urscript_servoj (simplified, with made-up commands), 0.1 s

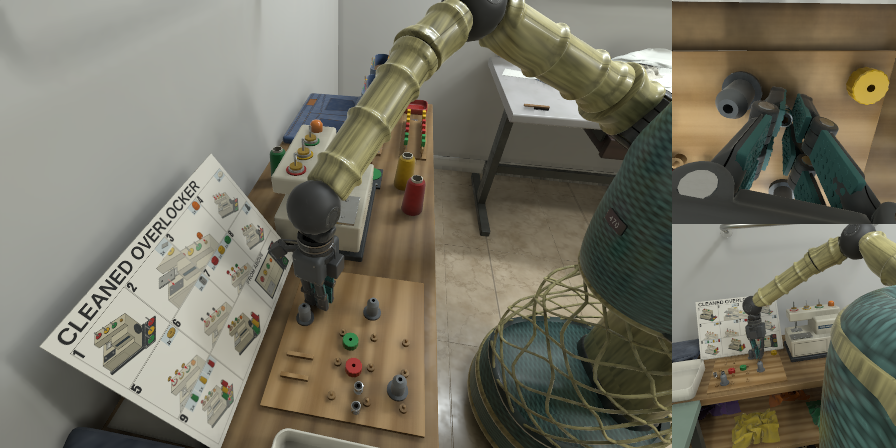R joints 119 -1 45 79 -45 -59 78, 806 140 27, -1 0 -100, -41 -91 0, 10. Torso joints 470. Base. Camera 750 582 617, 4 -75 -66, -100 -5 0
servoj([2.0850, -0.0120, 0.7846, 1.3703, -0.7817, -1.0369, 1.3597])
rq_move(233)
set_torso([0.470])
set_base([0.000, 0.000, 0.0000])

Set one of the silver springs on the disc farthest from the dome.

servoj([2.0869, -0.0115, 0.7853, 1.3700, -0.7803, -1.0387, 1.3587])
rq_move(238)
set_base([0.000, 0.000, 0.0001])
